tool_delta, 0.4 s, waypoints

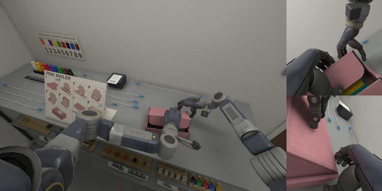R 252 613 498, -9 99 8, -75 -12 65, 60, tips 15 9 124, 21 84 125, 4 84 125, -12 85 122, -28 87 109. L 167 554 396, 20 84 50, -25 53 -81, 51, tips 14 -18 124, 21 -84 125, 4 -84 125, -12 -84 122, -27 -83 110. Base. Head 16 43. Camera 1526, 0 68 73, 100 0 0

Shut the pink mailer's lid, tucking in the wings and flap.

R501500500500500500499t500500500i501500500m500500500r500500500 L500500504507501500482t502496500i500505500m500503500r500500500l500503500
